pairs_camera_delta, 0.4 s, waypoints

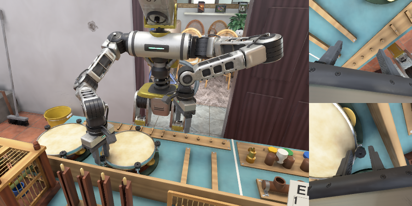R -194 200 713, -1 88 48, -52 41 -75, 36. L 114 85 791, 0 88 48, -28 -46 84, 80. Base. Camera 1398, 0 -88 -48

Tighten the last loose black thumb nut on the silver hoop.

R: position x=-2 y=-37 z=+9 rotation rx=+0.0 ry=-12.5 rz=-6.9 | base forward=+0 left=+0 turn_left=+0.0
